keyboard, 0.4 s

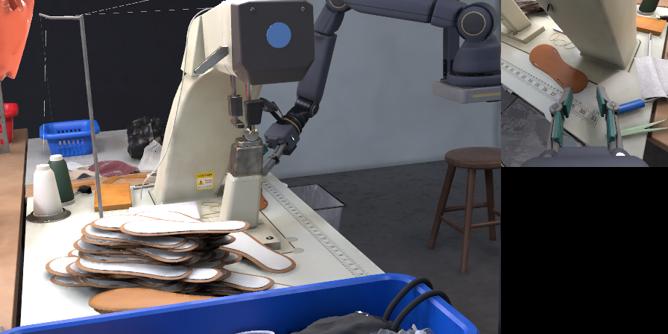R -9 496 1984, -59 53 -61, -71 3 70, 42. Camera 1297, -1 24 97, 100 5 0

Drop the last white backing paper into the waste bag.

> a13 f10 w2 i1 q2
